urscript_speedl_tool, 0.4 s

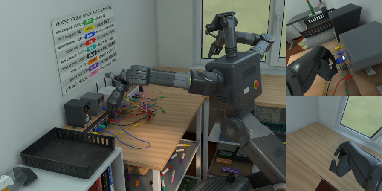R 404 640 2173, -40 91 8, 20 0 98, 6, tips 18 32 107, 18 63 107, 7 44 74, -10 40 66, -21 39 59. L -238 794 1714, -31 94 15, 33 -4 94, 0, tips 16 -38 107, 19 -52 109, 7 -45 63, -10 -43 57, -22 -41 52. Base. Camera 907, -2 38 92, 100 6 0

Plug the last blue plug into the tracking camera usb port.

speedl(in_tool([0.000, 0.000, 0.000, 0.00, 0.00, 0.00]), a=5) # right
rq_move(239) # right
set_thumb([0.000, 0.000, 0.000]) # right
set_index([0.000, 0.000, 0.000]) # right
set_middle([0.000, 0.000, 0.000]) # right
set_ring([0.000, 0.000, 0.000]) # right
set_little([0.000, 0.000, 0.000]) # right
speedl(in_tool([0.001, 0.001, 0.003, 0.00, 0.00, 0.00]), a=5) # left
rq_move(253) # left
set_thumb([0.000, 0.000, 0.000]) # left
set_index([0.000, 0.000, 0.000]) # left
set_middle([0.000, 0.000, 0.000]) # left
set_ring([0.000, 0.000, 0.000]) # left
set_little([0.000, 0.000, 0.000]) # left
set_base([0.000, 0.000, 0.000])
